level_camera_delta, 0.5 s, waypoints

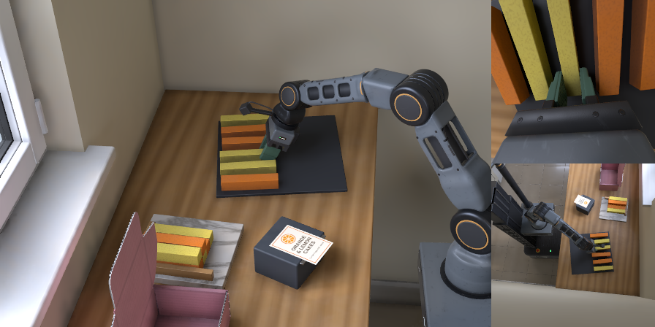R -13 1261 1657, -43 90 0, -2 -1 100, 24. Camera 1292, -3 61 79, 100 6 0

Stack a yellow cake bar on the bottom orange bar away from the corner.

R508469500500500500499
